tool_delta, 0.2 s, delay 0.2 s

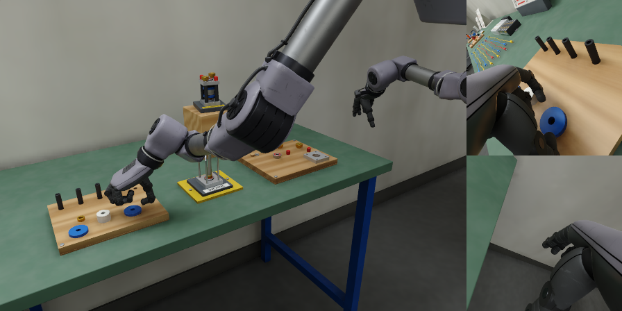R 478 420 1293, 20 97 10, -17 -7 98, 96, tips 15 -12 123, 26 105 124, 5 106 125, -16 106 122, -40 102 103. L -271 476 793, -2 100 0, 99 2 15, 29, tips 16 -16 108, 24 -77 110, 5 -43 74, -11 -40 66, -27 -37 59. Base. Camera 1365, -1 40 92, 100 3 0

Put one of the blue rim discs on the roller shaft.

R500500500 L499500510501499500501t500500501i500500500m500500500r500500500l500500500 B500500500
